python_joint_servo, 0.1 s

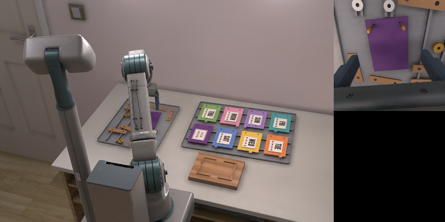R joints -24 46 -3 79 3 56 16, 623 225 97, 0 0 -100, -8 100 0, 98. Torso joints 499. Base. Camera -898 -452 1285, 75 28 -59, 31 -95 -6
arm.servo_j([-0.412, 0.795, -0.054, 1.382, 0.047, 0.970, 0.272])
arm.gripper.move(0.098)
torso.move(0.499)
base.move(0.000, 0.000, 0.000)

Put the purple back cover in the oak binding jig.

arm.servo_j([-0.410, 0.812, -0.053, 1.380, 0.048, 0.954, 0.271])
